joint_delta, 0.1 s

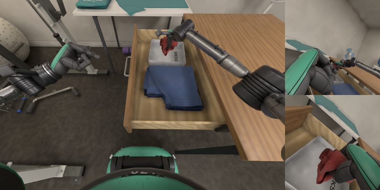R joints 78 26 -63 64 32 -51 42, 768 -156 796, 22 0 -97, 97 1 22, 6, tips 11 39 123, 16 59 125, 4 60 125, -13 55 121, -27 55 110. L joints -10 78 3 123 18 25 109, 470 164 949, 10 -97 -23, -88 2 -47, 0, tips 21 -44 81, 17 -48 125, 6 -44 74, -10 -40 66, -22 -39 60. Torso joints 161. Base. Head 0 46. Camera 177 0 1184, 51 0 -86, 0 -100 0

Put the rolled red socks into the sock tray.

R497482498461501521489494t510537479i504478491m501489495r501495498l500501500 L499500501500500500500500t500500500i500500500m500501500r500500500l500500500 B500500500 E500499
